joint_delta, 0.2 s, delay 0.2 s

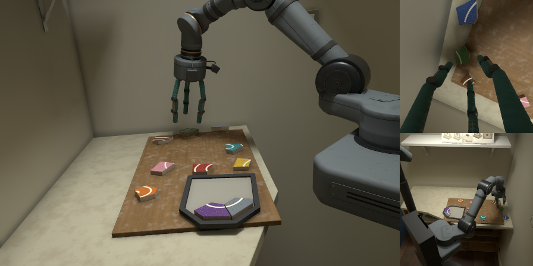R joints 25 -36 36 79 -19 62 -116, 680 23 935, 22 1 -98, -90 -38 -21, 74. Torso joints 699. Base. Camera -141 721 1243, 70 -64 -33, -69 -72 -8

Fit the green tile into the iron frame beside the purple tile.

R368707688148392862160500 B500500500
